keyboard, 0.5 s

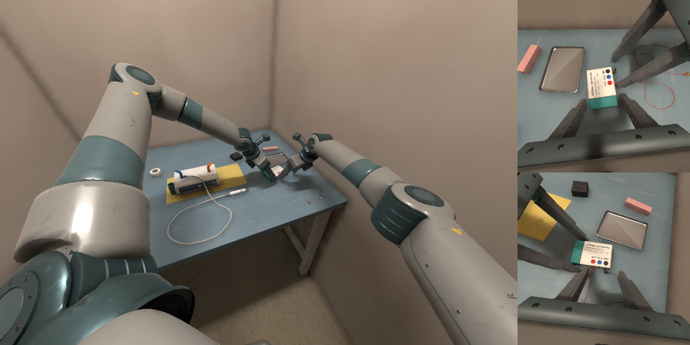R 141 514 657, -29 85 44, 83 0 55, 70. L 49 523 659, 43 86 28, 55 -1 -83, 83. Camera 550, 0 61 79, 100 0 0

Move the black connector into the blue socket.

R> f1 x12 L> f1 x3
